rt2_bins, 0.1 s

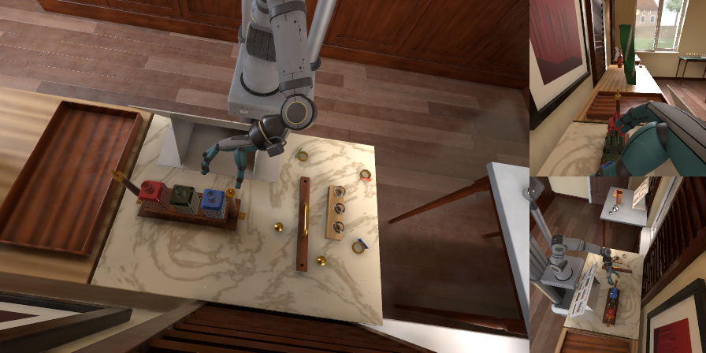R 502 -39 288, 67 -19 -72, -28 -96 0, 68, tips 13 -1 105, 18 79 106, 3 80 106. Base. Camera 705 44 802, -39 2 -92, -13 99 8

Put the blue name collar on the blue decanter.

0 130 148 128 130 132 139 40 128 128 128 128 128 128 128 128 128 128 128 128
